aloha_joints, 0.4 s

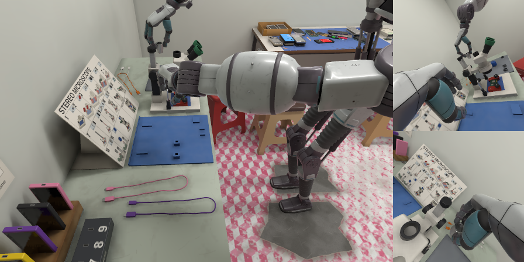R joints 115 34 -117 89 65 -45 54, 845 -117 1073, 5 -7 -100, 97 25 3, 25, tips 22 35 153, 34 81 154, 9 80 155. L joints 80 56 -79 83 133 -36 -65, 786 238 1025, 21 -37 -91, -45 79 -42, 47, tips 21 -24 153, 34 -92 155, 9 -92 154. Torso joints 546. Base. Camera 718 980 1478, -3 -76 -65, -100 4 -1
[1.400, 0.975, -1.387, 1.451, 2.326, -0.636, -1.140, 0.40, 0.021, -0.024, 0.153, 0.034, -0.092, 0.155, 0.009, -0.092, 0.154, 1.999, 0.591, -2.042, 1.548, 1.138, -0.791, 0.948, 0.21, 0.022, 0.035, 0.153, 0.034, 0.081, 0.154, 0.009, 0.080, 0.155, 0.546, 0.000, 0.000, 0.000]

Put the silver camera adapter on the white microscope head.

[1.403, 0.975, -1.388, 1.452, 2.324, -0.635, -1.137, 0.40, 0.021, -0.024, 0.153, 0.034, -0.093, 0.155, 0.009, -0.092, 0.154, 2.085, 0.521, -2.026, 1.703, 1.075, -1.047, 1.261, 0.09, 0.023, 0.053, 0.148, 0.032, 0.073, 0.152, 0.009, 0.070, 0.151, 0.545, 0.000, 0.000, 0.000]
